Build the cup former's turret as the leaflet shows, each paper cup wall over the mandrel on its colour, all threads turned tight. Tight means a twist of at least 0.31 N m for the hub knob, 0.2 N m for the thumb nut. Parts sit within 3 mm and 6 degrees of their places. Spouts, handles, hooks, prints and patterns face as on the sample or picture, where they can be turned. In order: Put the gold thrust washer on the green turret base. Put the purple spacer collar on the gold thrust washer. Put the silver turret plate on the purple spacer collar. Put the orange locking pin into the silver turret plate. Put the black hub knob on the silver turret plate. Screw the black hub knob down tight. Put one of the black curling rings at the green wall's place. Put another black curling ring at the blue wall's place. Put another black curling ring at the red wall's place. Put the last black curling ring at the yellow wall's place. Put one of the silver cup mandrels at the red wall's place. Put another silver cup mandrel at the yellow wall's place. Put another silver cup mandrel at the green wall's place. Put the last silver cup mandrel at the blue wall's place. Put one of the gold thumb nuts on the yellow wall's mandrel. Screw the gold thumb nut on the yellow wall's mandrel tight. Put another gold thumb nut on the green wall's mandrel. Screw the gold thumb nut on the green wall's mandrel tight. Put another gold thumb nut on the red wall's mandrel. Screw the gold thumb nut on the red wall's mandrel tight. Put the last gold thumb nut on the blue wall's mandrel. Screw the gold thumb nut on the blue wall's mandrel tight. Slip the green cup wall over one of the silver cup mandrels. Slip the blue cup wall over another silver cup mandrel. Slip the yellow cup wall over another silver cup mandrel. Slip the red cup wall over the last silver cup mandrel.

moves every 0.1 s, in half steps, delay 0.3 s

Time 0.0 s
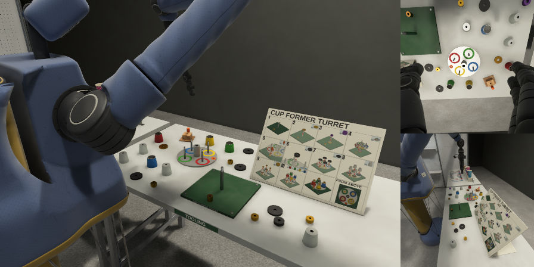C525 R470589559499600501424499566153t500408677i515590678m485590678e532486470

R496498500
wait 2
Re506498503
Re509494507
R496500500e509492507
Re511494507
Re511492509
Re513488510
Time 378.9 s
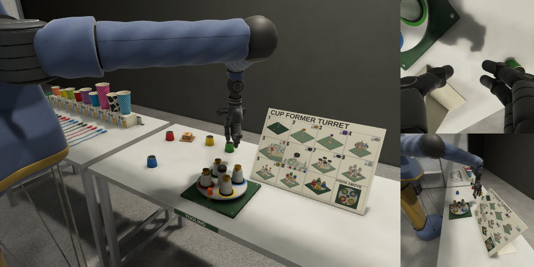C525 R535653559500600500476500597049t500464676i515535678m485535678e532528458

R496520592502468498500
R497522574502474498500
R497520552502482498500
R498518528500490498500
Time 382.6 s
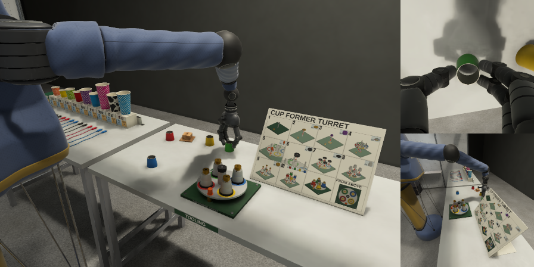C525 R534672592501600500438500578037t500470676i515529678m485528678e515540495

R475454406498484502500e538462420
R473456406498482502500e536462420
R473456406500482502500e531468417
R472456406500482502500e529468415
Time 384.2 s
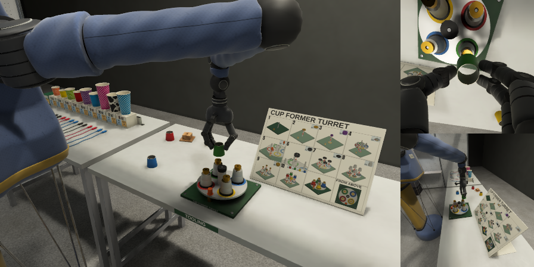C525 R516641520500600501410500543036t500470676i515529678m485528678e538516424

hold
hold
hold
R498502500
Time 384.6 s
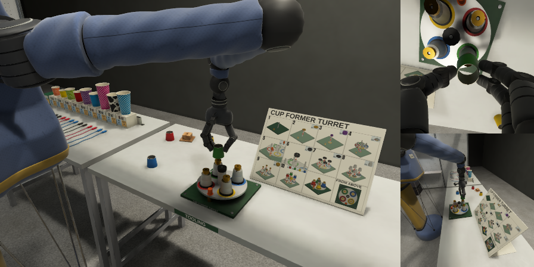C525 R516641518500600500410500543036t500470676i515529678m485527678e538516421

R498508500
R498518498502500500500
R496526498
R496532498
R496536500
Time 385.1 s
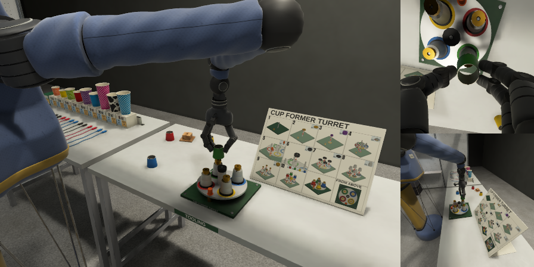C525 R516642518500600500410500543036t500470676i515529678m485527678e538517421

R496546498e501522508
R498550500e501524510
R498546500502500500500e501524506
R498540500e501522504
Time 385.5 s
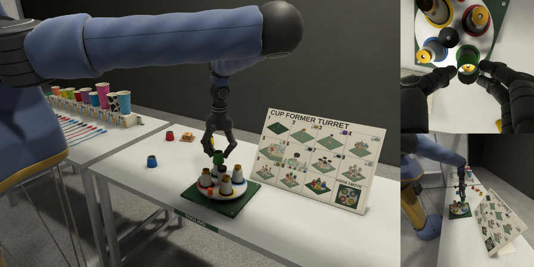C525 R516649518500600501410500543036t500470676i515529678m485527678e538520422

R496526500
R496514498
R498500500m500498499
hold
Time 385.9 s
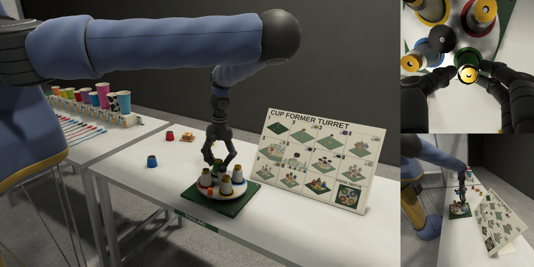C525 R516660518499600501410499543036t500470676i515529678m485527678e538524424

hold
Rm500499500
Rt500499500m500500501
Rt500498500i500502500m500502500
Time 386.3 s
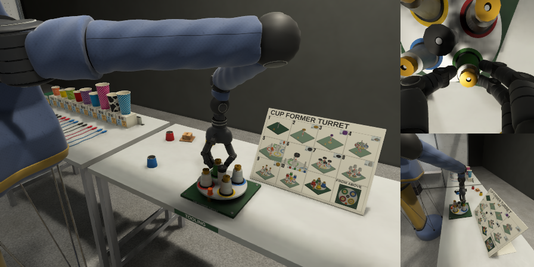C525 R516662518500600501410499543037t500470676i515529678m485528678e538525425

Rt500497500i500503500m500503500
Rt500496500i500505500m500504500
Rt500496500m500506500
Rt500497500
Rt500498500
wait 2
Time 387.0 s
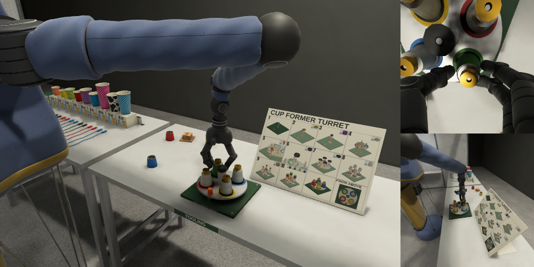C525 R516662518500600501410499543045t500466676i515534678m485532678e538526425

R498490500
R498480500
R496462500
R492442501
R481432506e499468496
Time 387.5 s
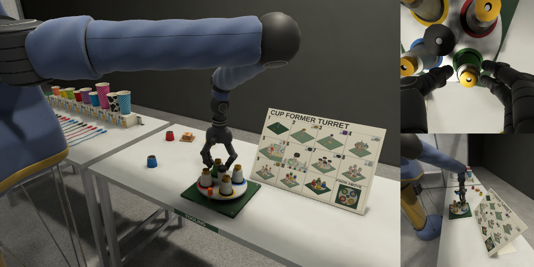C525 R516662518500600501410499543049t500464676i515535678m485535678e538525424

R466432516
R446448526
R429470537
R416494542
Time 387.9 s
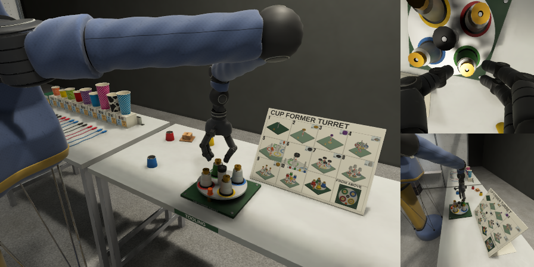C525 R514651518500600502410499543049t500464676i515535678m485535678e538521422

R410508545e490504583
R408516543e487506585
R408516545
R408518545500500500500
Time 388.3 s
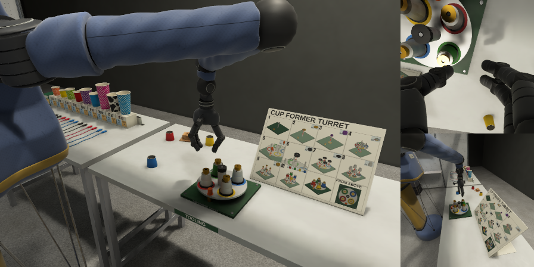C525 R501645526500600501410499543049t500464676i515535678m485535678e537518433

R408520543
R408518545e475514590
R406520545
R408518545
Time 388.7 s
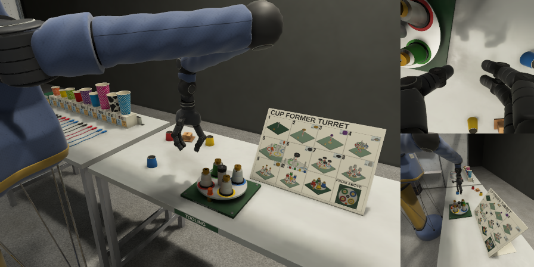C525 R482649535500600501410500543049t500464676i515535678m485535678e534520452

R408520545
R408520545500500500500e459520590
R410520545
R418522540
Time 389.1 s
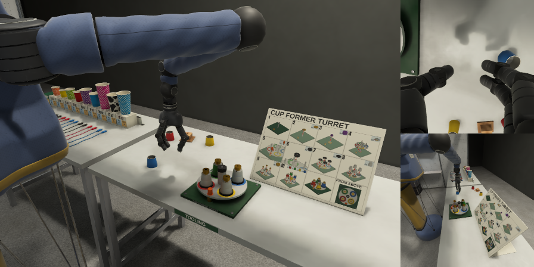C525 R462654545500600500410500543049t500464676i515535678m485535678e527523473

R434524530
R453524520
R472520511
R485512506
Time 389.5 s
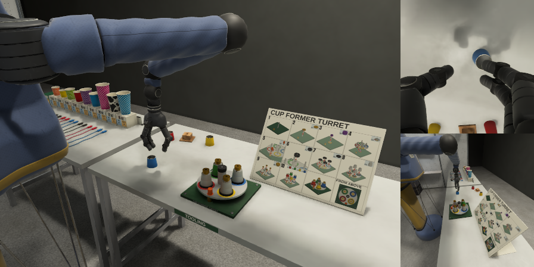C525 R444659555500600500410500543049t500464676i515535678m485535678e517528492

hold
hold
hold
R498506498
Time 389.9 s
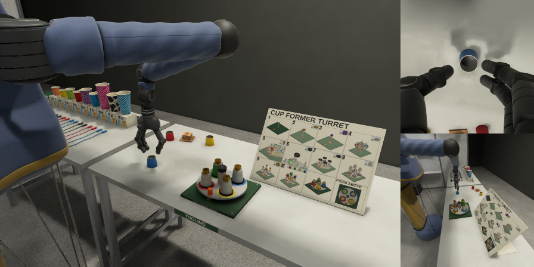C525 R437663558500600500410500543049t500464676i515535678m485535678e513532498

R496516498
R496530498e498516504
R498538498e498524502
R498538498e498530500
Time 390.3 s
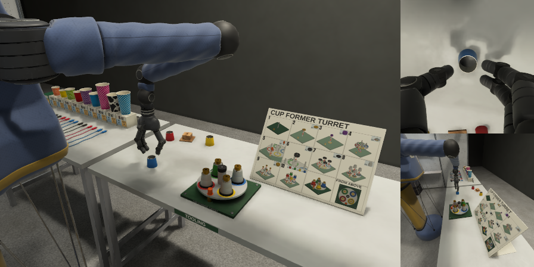C525 R437664558500600500410500543049t500464676i515535678m485535678e513533498

R496528500500500500500e498526500
R496520498e500520498
R498508498e500510498
R498500500e502504496
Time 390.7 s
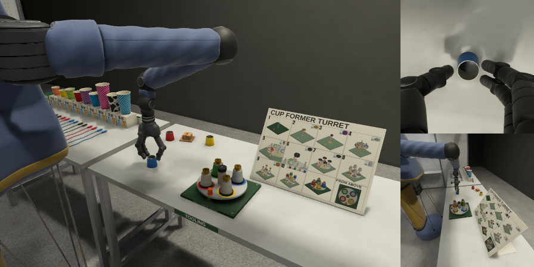C525 R437672557500600500410500543049t500464676i515535678m485535678e512537499

Re502504496
hold
hold
Rt500505500i500496500m500494499
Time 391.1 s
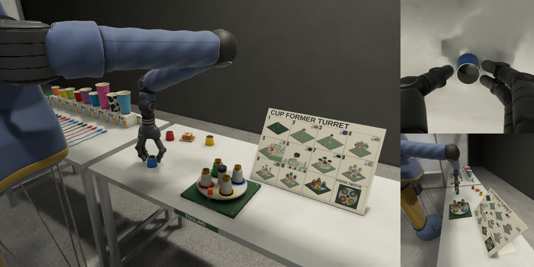C525 R437675557500600500410500543049t500464676i515535678m485535678e512540499

hold
Rt500505500i500496500m500495500
Rt500505500i500496500m500496500
Rt500505500i500496500m500496500
Rt500499500i500501500m500499500
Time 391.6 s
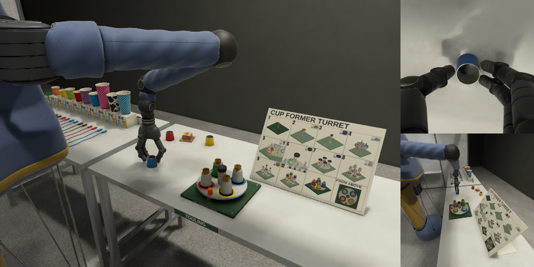C525 R437675557500600500410500543042t500467676i515532678m485531678e512540499

Rt500501500i500499500
Ri500499500
R500494498t500503499m500499500
R502486496
R513474490500502500500
R531464482500506500500t500501500
